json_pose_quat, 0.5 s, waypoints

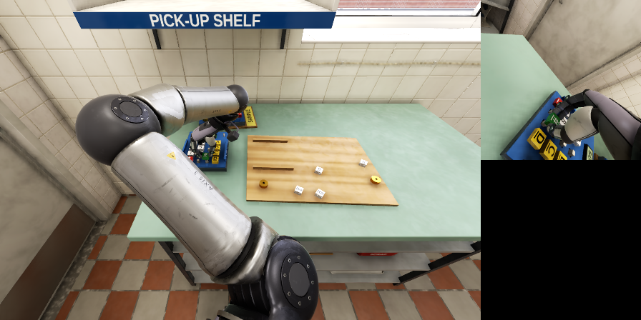R 353 -431 59, 0 0 -100, 92 38 0, 16, tips 13 25 104, 20 53 105, 6 53 105, -9 35 47. Base. Head -67 45. Camera 83 -77 459, 28 -65 -70, -92 -39 0
{"arm": {"position": [0.353, -0.431, 0.059], "rotation": [0.001, -0.555, -0.832, 0.002], "gripper": 0.016, "thumb": [0.013, 0.025, 0.104], "index": [0.020, 0.053, 0.105], "middle": [0.006, 0.053, 0.105], "ring": [-0.009, 0.035, 0.047]}, "base": [0.000, 0.000, 0.000], "head": [-1.168, 0.778]}

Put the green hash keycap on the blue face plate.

{"arm": {"position": [0.352, -0.430, 0.046], "rotation": [0.002, -0.562, -0.827, 0.002], "gripper": 0.001, "thumb": [0.014, 0.035, 0.102], "index": [0.019, 0.048, 0.103], "middle": [0.005, 0.048, 0.103]}}
